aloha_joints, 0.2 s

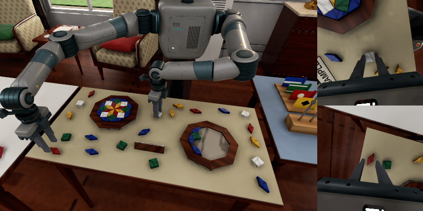R joints 88 55 -94 56 -88 84 -85, 680 -604 58, 0 0 -100, -100 7 0, 40. L joints 88 -4 -100 100 -94 80 -7, 448 -152 24, 0 0 -100, -93 36 0, 34. Torso joints 649. Base. Camera 1112 -145 695, -73 0 -68, -1 100 1
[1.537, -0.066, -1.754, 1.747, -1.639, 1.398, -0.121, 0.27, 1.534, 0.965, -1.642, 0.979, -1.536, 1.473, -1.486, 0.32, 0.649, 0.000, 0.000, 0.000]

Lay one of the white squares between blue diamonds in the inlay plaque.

[1.540, -0.065, -1.751, 1.750, -1.634, 1.400, -0.120, 0.19, 1.534, 0.965, -1.642, 0.979, -1.536, 1.473, -1.486, 0.32, 0.649, 0.000, 0.000, 0.000]
